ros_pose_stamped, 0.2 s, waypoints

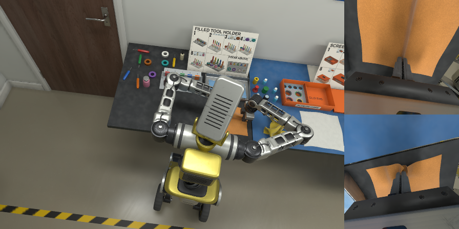R 373 -237 21, 0 1 -100, -99 -11 0, 2. L 350 -59 21, 0 -1 -100, -99 -11 0, 2. Base. Camera -487 112 1387, 49 6 -87, 22 -97 6
right_pose: {position: {x: 0.3726, y: -0.2367, z: 0.0207}, orientation: {x: -0.746, y: 0.666, z: 0.002, w: 0.001}}
right_gripper: {position: 0.0023}
left_pose: {position: {x: 0.3504, y: -0.0585, z: 0.0208}, orientation: {x: 0.744, y: -0.668, z: 0.001, w: 0.004}}
left_gripper: {position: 0.0023}
base: {forward: 0.0000, left: 0.0000, turn_left: 0.000}

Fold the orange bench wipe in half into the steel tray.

right_pose: {position: {x: 0.3727, y: -0.2366, z: 0.0338}, orientation: {x: -0.746, y: 0.666, z: 0.001, w: 0.001}}
right_gripper: {position: 0.0011}
left_pose: {position: {x: 0.3499, y: -0.0573, z: 0.0340}, orientation: {x: 0.744, y: -0.668, z: 0.000, w: -0.001}}
left_gripper: {position: 0.0000}
